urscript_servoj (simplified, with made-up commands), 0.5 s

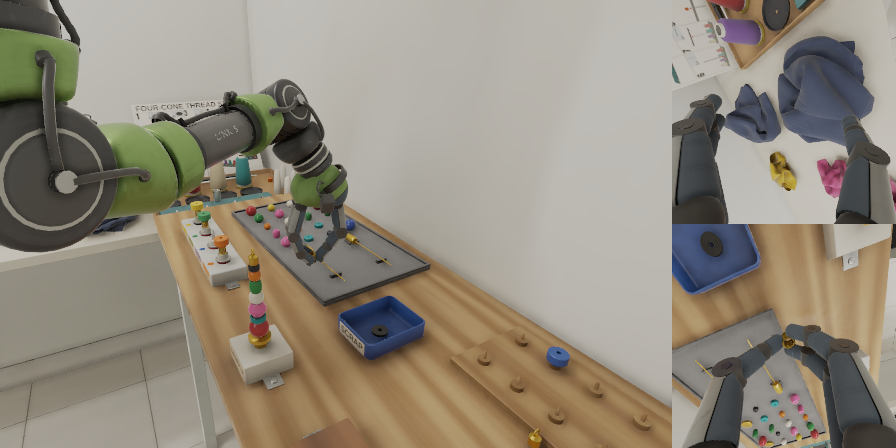R joints 1 -17 112 -27 -73 -128, 384 -265 99, -6 6 -100, -64 76 8, 0, tips 0 -8 145, 12 10 146, -12 7 146. L joints 28 8 94 -6 -108 -8, 520 466 149, 49 27 -83, -80 -25 -55, 126, tips 0 75 145, 12 -74 147, -12 -74 147. Torso joints 812. Base. Camera -157 -542 419, 84 37 -40, 41 -91 1
right: servoj([0.0145, -0.3000, 1.9630, -0.4788, -1.2682, -2.2315])
right: rq_move(255)
right: set_thumb([0.000, -0.008, 0.145])
right: set_index([0.012, 0.010, 0.146])
right: set_middle([-0.012, 0.007, 0.146])
left: servoj([0.4828, 0.1481, 1.6341, -0.1113, -1.8776, -0.1409])
left: rq_move(0)
left: set_thumb([0.000, 0.075, 0.145])
left: set_index([0.012, -0.074, 0.147])
left: set_middle([-0.012, -0.074, 0.147])
set_torso([0.812])
set_base([0.000, 0.000, 0.0000])

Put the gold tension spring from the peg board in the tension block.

right: servoj([-0.3864, -0.1720, 1.8800, -0.5415, -1.4275, -2.0325])
right: set_thumb([0.000, 0.001, 0.141])
right: set_index([0.012, 0.001, 0.142])
right: set_middle([-0.012, 0.004, 0.144])
set_base([0.000, 0.000, 0.0002])
